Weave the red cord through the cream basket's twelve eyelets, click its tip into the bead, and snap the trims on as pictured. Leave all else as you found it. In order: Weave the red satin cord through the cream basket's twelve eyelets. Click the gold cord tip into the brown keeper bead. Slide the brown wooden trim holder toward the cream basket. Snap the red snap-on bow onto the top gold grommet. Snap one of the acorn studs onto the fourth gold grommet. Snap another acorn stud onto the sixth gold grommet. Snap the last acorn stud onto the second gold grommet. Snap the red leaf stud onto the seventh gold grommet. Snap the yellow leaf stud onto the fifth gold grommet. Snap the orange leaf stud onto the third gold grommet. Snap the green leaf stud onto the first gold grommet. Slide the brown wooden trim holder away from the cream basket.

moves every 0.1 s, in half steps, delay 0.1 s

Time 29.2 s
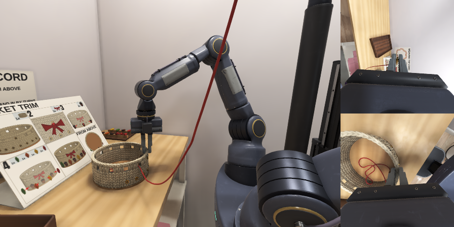C511 R478568402500600500594500533010e542473428 L518459281412547492453414520007e610497279

R466502555500424500500 L405572546506496474500
R455502552500418500500 L408576546508494475500
R450502543500418500500 L414580547509494477500
R449502533500426500500 L422590547511494475500
R456502522500438500500e468522509 L432598550511494475500
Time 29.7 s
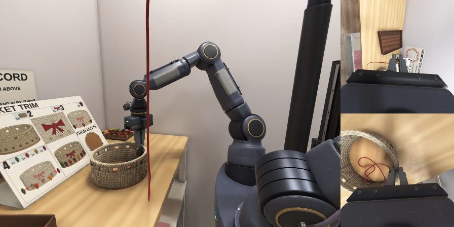C511 R467568415500600500550500586010e535479436 L494480293426566493433426511007e598485282

R465502514500454500500 L442604552512492477500
R475502508500468500514 L450604553513492478500
R488502505500482500500 L456610556513492478500
R497498500500492500511 L464610557514492480500
R502484499 L478614563517490480500
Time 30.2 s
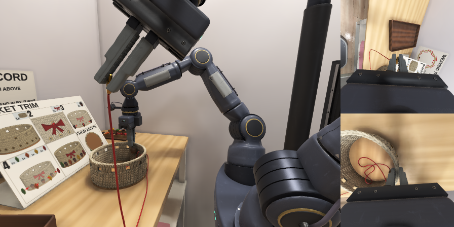C511 R460568418500600500521500598012e531482437 L479509307442581496419442498007e584476286

R503468500 L490612566519488479500
R503458500 L497610568520486480500
R504462499500502500500 L503608571521486482500
R513476494500512497500 L514602582523488481500
R524492488496524493500 L525588591526494481500
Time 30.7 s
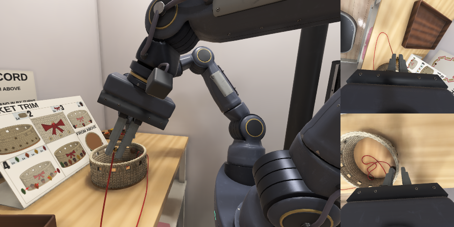C511 R460560418500600500522500598021e533480437 L476539325458591505411460479007e569471288

R540500476494542487500 L532570606527504482500
R557502468492560481500 L538556620529514481500
R570502459488572479500 L542544624527520482500
R576502454483580480500 L542540627528522484500
R581504450479586481500 L542540627528522484500
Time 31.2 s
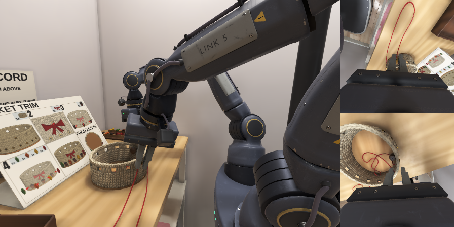C511 R474561409512599488566501575021e539476436 L485556354476592530404482479007e551469291

R581504453476586484500 L541538623528522484500
R573502456477578488500 L539534614527520485500
R563500463478566492500 L535528597524518488500
R546500471483550496500 L524520569518514493500
R533500483487534498500 L513510544512508495500
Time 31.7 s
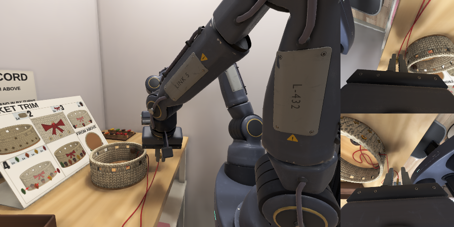C511 R492562398505592461599500515021e557470441 L495566383495585552400498494007e530471299

R516500491494516500500 L507502520506504498500
hold
L500498500
hold
R502498499500500500500
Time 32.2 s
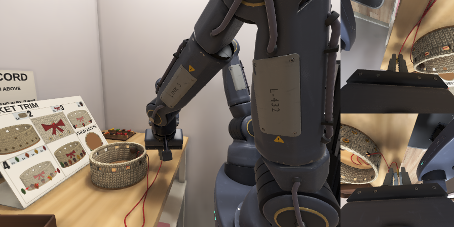C511 R495562397501591458600500504021e559470442 L495567387498583555400500496007e528472300

hold
L503498497
R503500500
L503500497
hold
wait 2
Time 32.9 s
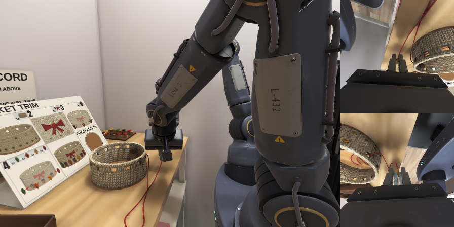C511 R495562397502591458600500504021e559470442 L496567387498583555400500496007e528471300

R502504496
R502508493497500500500
R504514492494500500500
R504518492494500500500e486502493
R502518490
R501512492497500500479
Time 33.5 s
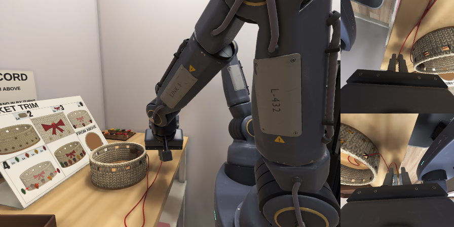C511 R495565395502589455600499504021e557470441 L496567387498583555400500496007e528471300

R502506496
hold
hold
hold
hold
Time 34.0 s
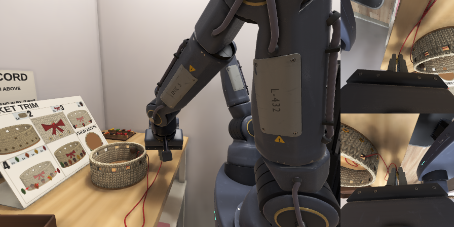C511 R495567394502589454600499504007e556471441 L496567387498583555400500496007e528471300

L503498500500500500515
hold
hold
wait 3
L502498499
R501504502500504500500 L499486496500504500500
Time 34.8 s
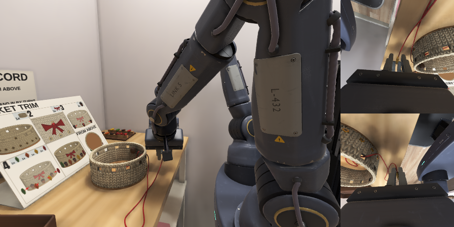C511 R495567394502589454600499504007e556471441 L496567387498583555400500496022e528471300

R501508504500510500500 L498474491500510500500
R501508504500518500500 L498470491500516500500
R500508503500528500500 L492476494500524500500
R499508498501542502500 L480486501497542500500
R499506498501554502500 L465494508494560502500
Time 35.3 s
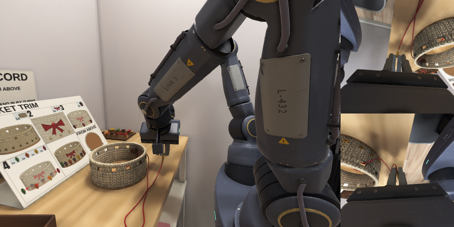C511 R495569395492589455598499482007e559470441 L493561385509584554401500517022e526473298

R497506500503568500500 L449498514491578505500
R497506500502576499500 L443498517490590506497e383560547
R499506498502578499500 L443498517490590506500
R499504498502576499500 L448498515492582509500
R499502498502574499500 L456498516495576510500
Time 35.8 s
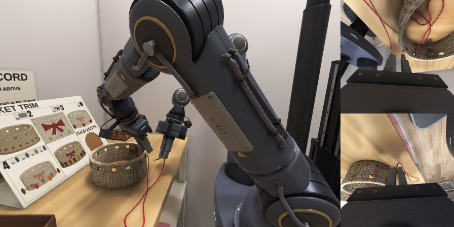C511 R494571395467590470567499425007e567467436 L479561389537589528440500580019e499487311

R499502498502574499500 L463498515496568508500
R500504497502572499500e515488409 L470502515497558505500
R499502496502568499500 L481508511498548504500
R499500496502562499500 L488518510500540503500
R499500498502544499500 L494532508501530502500
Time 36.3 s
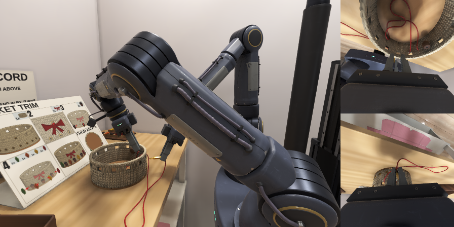C511 R493572394458591496510500400007e572464414 L471563393542591505488500599019e489497325

R500500500500528500500 L496540508500526500500
R501500502500514500500 L498536507500518500500
L500526506500512500500
hold
L500502500
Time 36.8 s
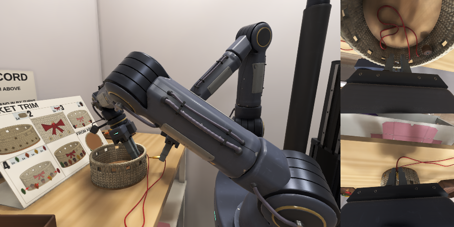C511 R493572394458591502496500400007e573465408 L470571395543590499503500600019e486503330

hold
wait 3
R503498497
hold
hold
hold
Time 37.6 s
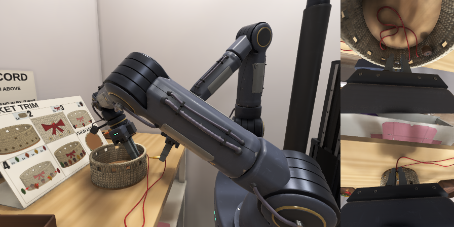C511 R493572394458591502497500400007e573465408 L470571394542591499503500600019e486503330

R496498498 L504500499
R490498498
R484498500 L507500499
R480498501 L510502499
R476500499 L511504501
R472498500 L511504501
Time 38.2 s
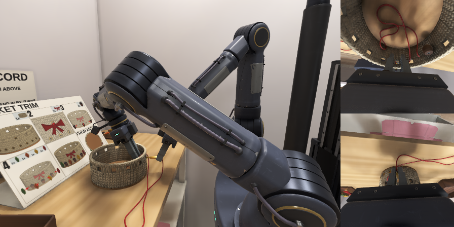C511 R489572394458591502497500400007e569465407 L471571394542591499503500600019e486502329

R472498500 L510502499
R474498501 L510502499
R482500500 L508502501
R487498500 L506500500500500500481
R493498501
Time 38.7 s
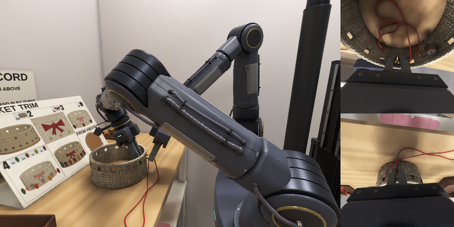C511 R482572394458591502497500400007e564466406 L473572395542591499503500600019e487502329

hold
hold
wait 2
R503498500500500500510
hold
hold
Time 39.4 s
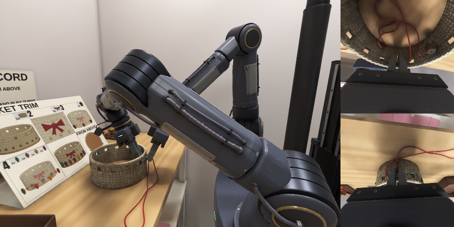C511 R481572394458591502497500400007e563466406 L474572395543590499503500600007e487502329

L502500499
hold
hold
R503496500
R507482499 L494498500
R514464498 L486498502
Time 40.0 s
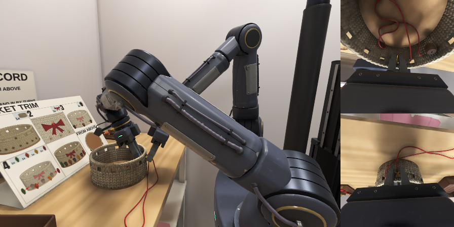C511 R482572394458591502497500400017e565466407 L473572394543590499503500600007e487502329

R517452499 L477498501
R513450500500498500500 L469500500
R493462501500488500500 L467500499
R470472502500476500504 L470500499500498500500
R452484502500462500500 L473496496501484502500
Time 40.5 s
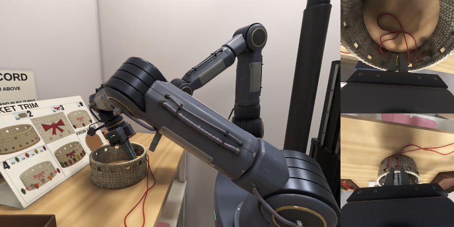C511 R482561394458591499503500400017e569465415 L466572394543590499503500600007e485506332

R442490499500448500500 L478492492500466500500
R442496502500432500500 L481488487500444500500
R448502507500420500500 L481486484500428500500
R451508510498410501500 L484486484500418500500
R454510510498408501500 L486486486500416500500
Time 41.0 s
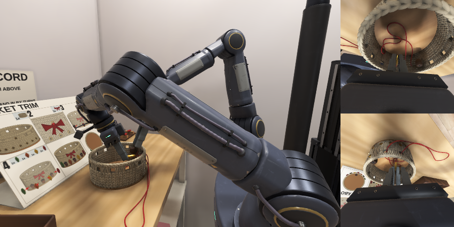C511 R468560395466591476557500418021e552469429 L460570392538591518458500591007e487500321

R462508511498418501500 L487484485500416500500
R475506508498438501500 L490484485500422500500
R485504504498464501500 L492488488500436500500
R496502501500486500500 L495492491500456500500
L498494494500478500500
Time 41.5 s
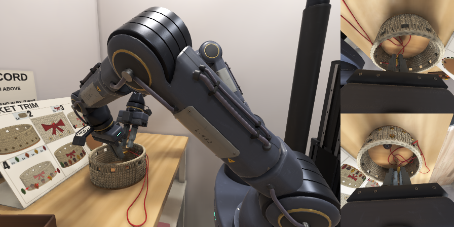C511 R460562397484590461592500461021e539476435 L456567389519591538410500544007e497489311

L502496499
hold
hold
R502504499
R500508497503500500500e494502490
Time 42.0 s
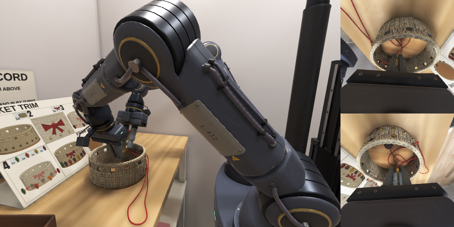C511 R460562397484591461592500461021e539476435 L456567388516591539408500539007e497489311

R500514494e490502485
R499518493503500500500
R500516494
R500512497502500499479
R500506497502500499500
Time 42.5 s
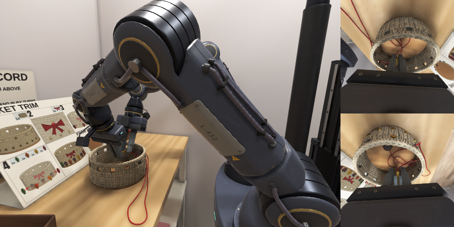C511 R459566396485592463592500461021e537477432 L456567388517591539408500539007e497489311

R502500499
hold
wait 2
L502500499500500500515
hold
hold
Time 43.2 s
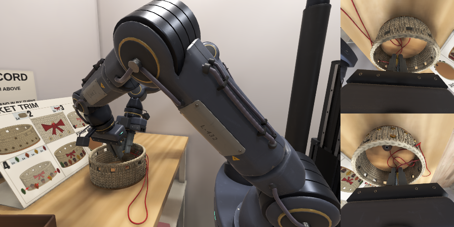C511 R459567396485592463592500461007e537477432 L456567388517590539408500539007e497489311

hold
R503500500 L502496499500498500500
R503502500500494500500 L502482496500494500500
R503506500500488500500 L502470490500490500500
R503508500500482500500 L504472486500482500500
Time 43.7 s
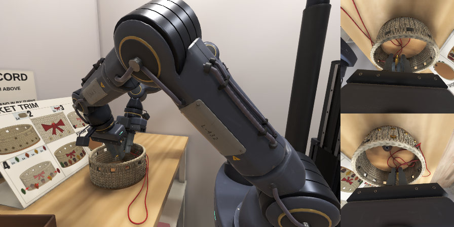C511 R459567396486592463593500464007e536477433 L456565388516590540407500536022e499487310

R503508500500476500500 L511480483500470500500
R503506500500464500500 L527488480500450500500
R503506497498452501500 L546492480500432500497
R502506493498442501500 L558496479498420501500
R504508492497434500500 L564498480498414501500
